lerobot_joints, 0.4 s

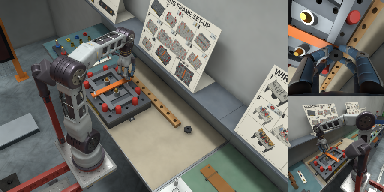R joints -22 -4 109 0 75 -4, 677 144 114, 1 0 -100, 89 45 1, 12, tips 19 -14 145, 18 14 146, -18 15 145, -18 -15 145. Torso joints 178. Base. Camera 86 -825 1161, 40 55 -73, 81 -59 0
{"j1.pos": -22.2, "j2.pos": -3.9, "j3.pos": 108.5, "j4.pos": -0.4, "j5.pos": 75.0, "j6.pos": -4.3, "grip.pos": 10, "thumb_x.pos": 18.7, "thumb_y.pos": -13.9, "thumb_z.pos": 145.4, "index_x.pos": 18.4, "index_y.pos": 14.3, "index_z.pos": 145.6, "middle_x.pos": -18.4, "middle_y.pos": 15.1, "middle_z.pos": 145.5, "ring_x.pos": -18.4, "ring_y.pos": -15.4, "ring_z.pos": 145.3, "t1.pos": 178.0, "forward.pos": 0.0, "left.pos": 0.0, "turn_left.pos": 0.0}

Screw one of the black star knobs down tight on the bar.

{"j1.pos": -22.1, "j2.pos": -3.9, "j3.pos": 108.3, "j4.pos": -0.5, "j5.pos": 75.5, "j6.pos": 44.7, "grip.pos": 0, "thumb_x.pos": 18.8, "thumb_y.pos": -15.0, "thumb_z.pos": 145.4, "index_x.pos": 18.4, "index_y.pos": 14.5, "index_z.pos": 144.7, "middle_x.pos": -18.4, "middle_y.pos": 16.2, "middle_z.pos": 145.6, "ring_x.pos": -18.4, "ring_y.pos": -16.3, "ring_z.pos": 145.3, "t1.pos": 178.1, "forward.pos": 0.0, "left.pos": 0.0, "turn_left.pos": 0.0}
